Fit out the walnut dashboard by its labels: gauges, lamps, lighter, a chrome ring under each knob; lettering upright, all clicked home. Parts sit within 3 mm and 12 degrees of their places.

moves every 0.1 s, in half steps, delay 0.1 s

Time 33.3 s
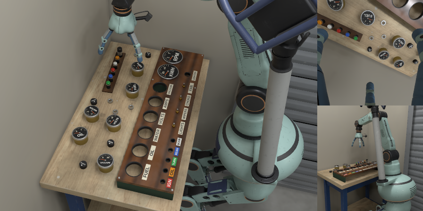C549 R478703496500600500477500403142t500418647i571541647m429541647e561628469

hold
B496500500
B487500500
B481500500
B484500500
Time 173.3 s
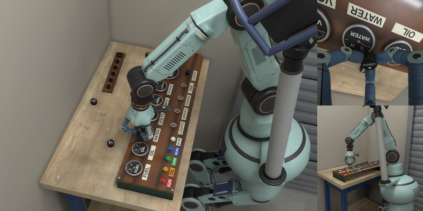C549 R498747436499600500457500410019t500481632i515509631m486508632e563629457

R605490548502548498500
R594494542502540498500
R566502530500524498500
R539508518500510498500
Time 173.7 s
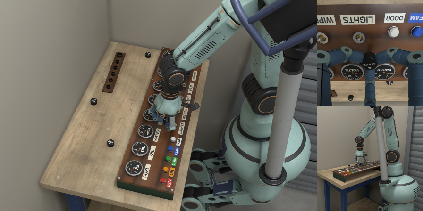C549 R521745446499600500429499430019t500481632i515509631m486508632e584623462

R516508509
hold
R500500500
hold
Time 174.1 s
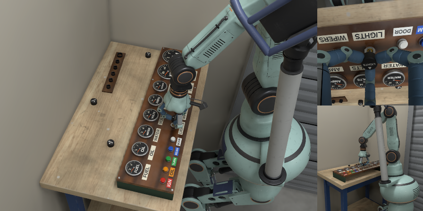C549 R526746449500600500425500433019t500481632i515509631m486508632e587622462

R500502500
R498512498504504499500
R498522498504508501500
R498528498502508502500
R500528500
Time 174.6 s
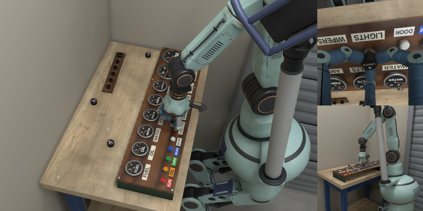C549 R526749449500600502424501435019t500481632i515509631m486508632e585623462

R500528500
R500528500
R500526500
R500522500
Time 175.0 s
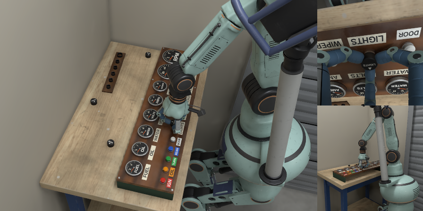C549 R525753449499600502422501437020t500480630i515509630m485508631e581623461

R502516500
R502510500
R502504500
R502498500
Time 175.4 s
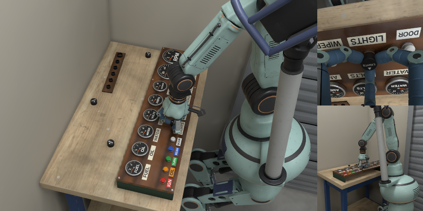C549 R525753449499600502422501437020t500480631i515508631m485508631e581623461

R502498500
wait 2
R500498500t500511493i484491489m516491488
R500494500t500499500i499500500m501500500
R502482500t500498500i501501500m499501500
R500468502t500496500i503502500m497502500
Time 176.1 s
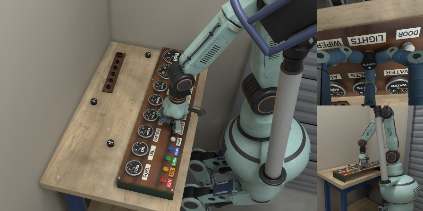C549 R525752449500600502422501437020t500480631i515509632m485508632e581623461

R497460521500504500500t500491499i508504499m491505499
R490464545500512500500t500493500i509505500
R483476578500532500500t500496501
R477490599502552500500i503502501m497502501
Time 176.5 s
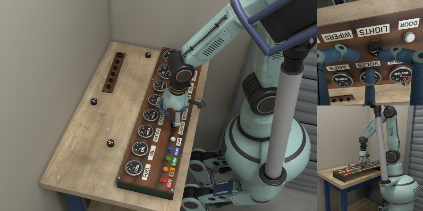C549 R525745454500600502420501440035t500472631i521512632m478512632e588622462

R474500611502562500500
R475504614502568502500
R475508616502572502500
R475508616502574502500
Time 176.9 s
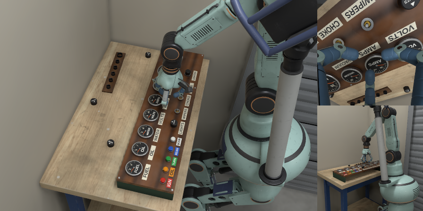C549 R519744477500600502402501480041t500471632i524514632m475514633e583623462

R475510616504572501500
R475510614504572501500
R473510617503574503500
R473510617503574503500
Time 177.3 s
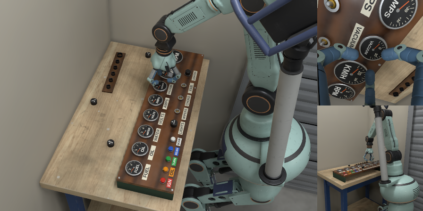C549 R514745502501600502406500534041t500471632i524514632m475514633e572626468

R475508616504572501500
R475510614504570501500
R473512615502572502500
R473514617503574503500
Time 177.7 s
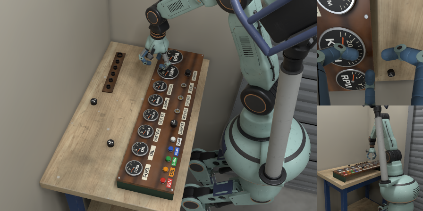C549 R509747528501600503437498578041t500471632i524514632m475514633e562632479

R475522614503572503500
R477532606502566502500
R481544588502552502500
R484552567504536501500
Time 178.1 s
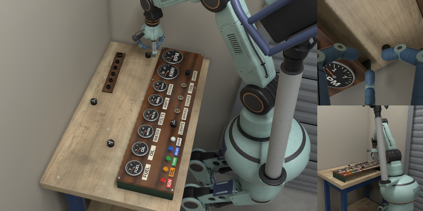C549 R504752552501600503486498599041t500471632i524514632m475514633e553643495

R490548537502520502500
R495538515502508502500
R499520504
hold
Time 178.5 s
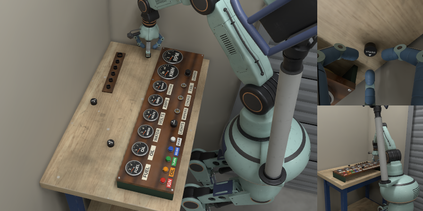C549 R502761562501600504504496600041t500471632i524514632m475514633e548651503

hold
hold
R498518500t500507500i496497500m505498500
R498534500
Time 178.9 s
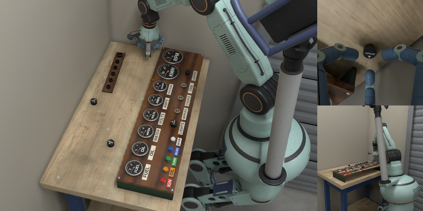C549 R502763562501600504503496600040t500471632i524514632m475514633e548652503

R500534500i496497500m505497500
R500526500t500503500i496498500m504497500
R500514500t500502500i496498500m504497500
Rt500502500i496498500m505497500
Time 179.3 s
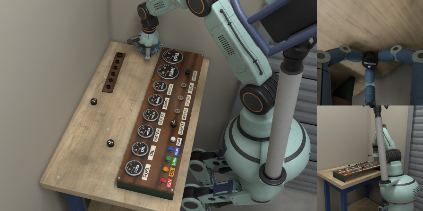C549 R502769562501600504503496600027t500478632i519511633m481511633e546655505

Rt500503500i496498500m505497500
Rt500503500i496497500m502499500
Rt500503497i494496496m506496495
R500498500t500512491i483490486m518490485
R500486500t500519485i475486475m525486475
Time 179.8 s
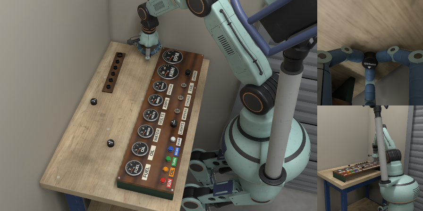C549 R502769562501600504503496600022t500480633i517509633m484509633e546655505

R501468496500496500500t500515490i480489483m520489483
R506448482500484498500t500514491m520489484
R511436467498468498500
R515440447498450498500
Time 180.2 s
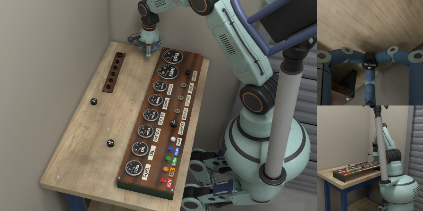C549 R502763560501600504498496600019t500481631i516509632m485508631e548651502

R519450432498436498500t500515490i478488481m521488482
R525462419498428498500t500517488i476486478m523486479
R527474412498426498500t500519487i474485475m526485476
R527482410496426499500t500520485i473485473m527485474
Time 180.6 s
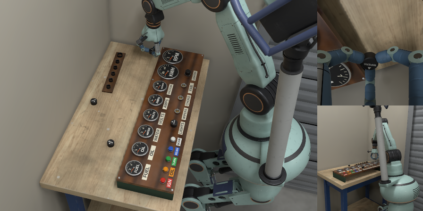C549 R506751546500600504454497589019t500481631i516509632m485508631e555640490

R527488412496428499500
R527492412498428498500
R527492410498426498500
R527492410498426498500
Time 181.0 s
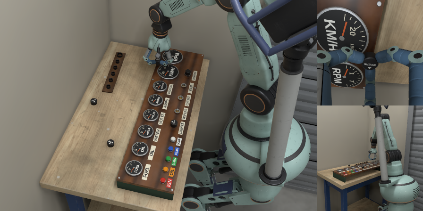C549 R512748526499600502414498551019t500482631i516509632m486509632e563631478

R527490410498426500500
R527490410496428501500
R527492410496428501500
R529492409498426500500
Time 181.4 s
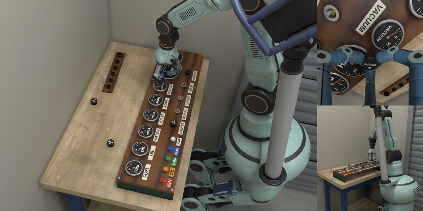C549 R518746506498600501400498497019t500482631i516509632m486509632e573626468

R529492411498428500500
R527494412498428500500
R525494412498428500500
R527498410498436502500
